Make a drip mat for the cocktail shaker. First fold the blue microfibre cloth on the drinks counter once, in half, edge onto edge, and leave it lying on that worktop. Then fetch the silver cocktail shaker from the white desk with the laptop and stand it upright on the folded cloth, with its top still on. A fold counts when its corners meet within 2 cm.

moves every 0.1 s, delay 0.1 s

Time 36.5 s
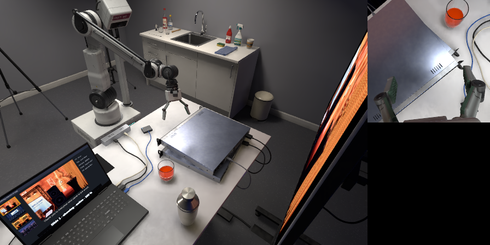C538 R490675489514592464406500465126e372567548

R488506437491492494500
R487506434490491493500
R487506433490491493500
R487506433490491493500
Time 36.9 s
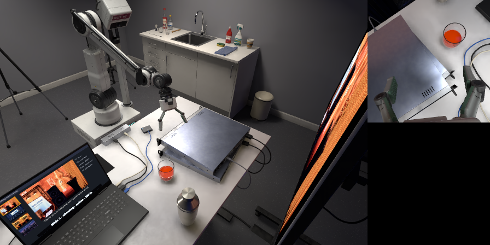C538 R486677467524587457411503455126e373567547

R487506433490491494500
R487506433490491494500
R487506433490491494500
R487506432489491493500
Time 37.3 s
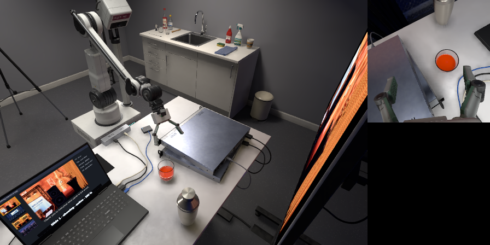C538 R481679444536579451417504445126e377567543

R487506433489491493500
R487505433490491494500
R488506433490491494500
R490507433490491494500
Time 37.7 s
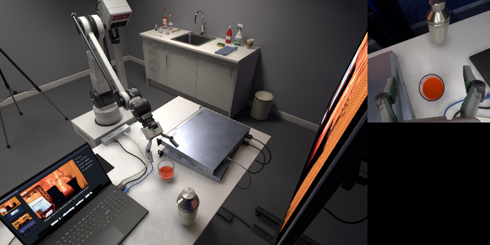C538 R478681423547571447423503436126e383569532

R496511434490492494500
R504516436491493494500
R515523442494495496500
R523527449
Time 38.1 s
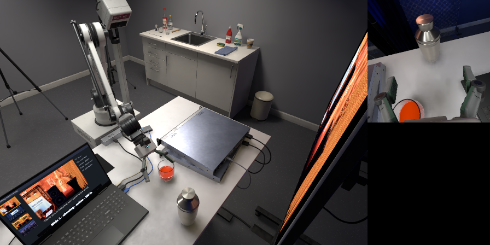C538 R475685397558560445431501427126e389574515

R525525462
R522521474
R513512487
R506506495
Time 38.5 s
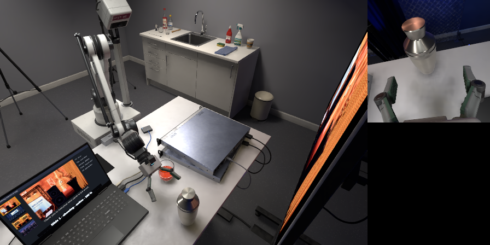C538 R483694382561557445433500426126e397583499

R502501499
hold
hold
hold
R510503497
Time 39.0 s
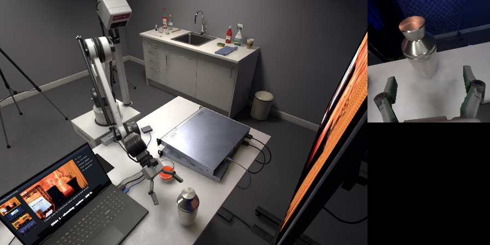C538 R485695381561557445433500426126e399584498

R520506494
R530510488
R533513483
R533515479
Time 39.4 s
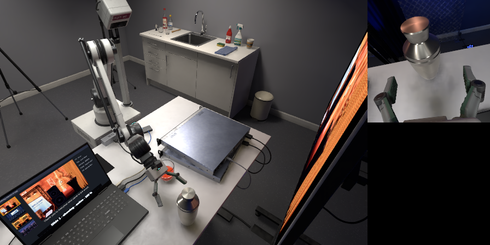C538 R490697379561557445433500426126e402587495

R530517477
R524515479
R519512483
R515509487
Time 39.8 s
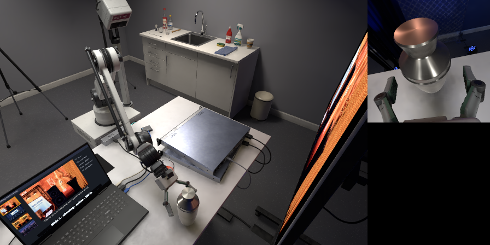C538 R501702371561557445433500426126e409594488

R511507490
R507504494
hold
hold
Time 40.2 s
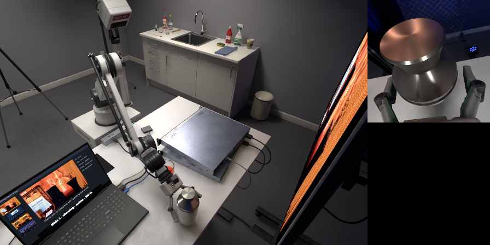C538 R506705367561557445433500426126e412598485

R500500500500500500460
R500500500500500500460
R500500500500500500460
R499500500500500500460
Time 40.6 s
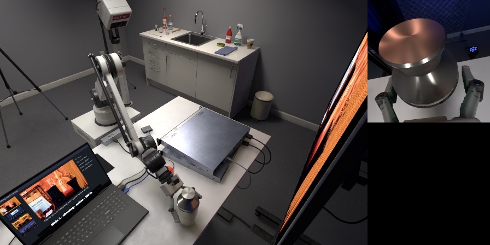C538 R506705367561557445433500426118e412599485

R499500500500500500460
R500500500500500500460
R500500500500500500490
R500500500500500500490
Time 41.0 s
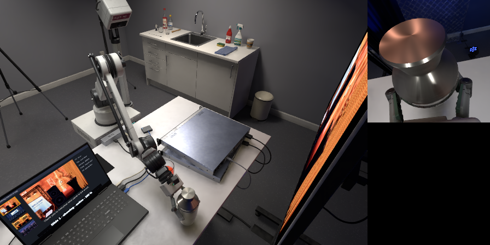C538 R506705367561557445433500426087e412599485

R500500500500500500490
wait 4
R500487501
R500473502
R499455504
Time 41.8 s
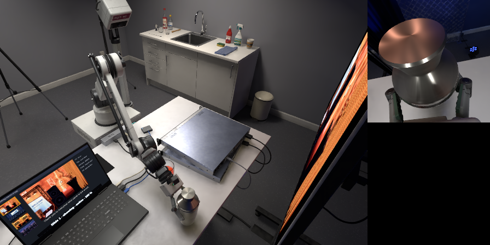C538 R506705367561557445433500426087e412598485

R499443506
R499437511
R499436519
R498445533499502499500
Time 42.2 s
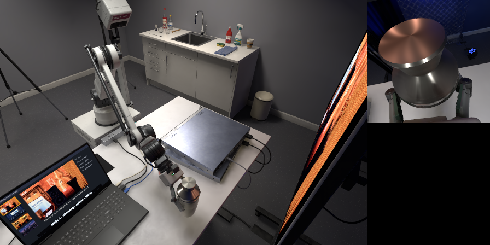C538 R506687369560558445433500426087e407590493

R497456545499505499500
R497469555499506500500
R497479558499507500500
R497487551500505500500
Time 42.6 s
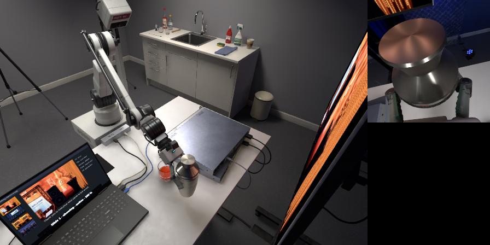C538 R505670383558557442430500429087e400580508

R497491539500504500500
R498495523
hold
hold
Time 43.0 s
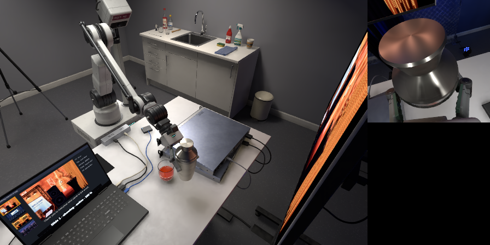C538 R504666398555557439426500433087e395574519

hold
hold
B500503500
B500509500
B500515500
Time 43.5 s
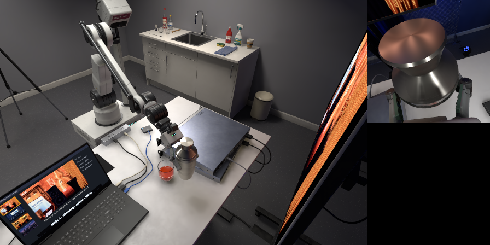C538 R504666399555557439426500433087e395574520

B500521501
B500526501
B500531501
B500537501
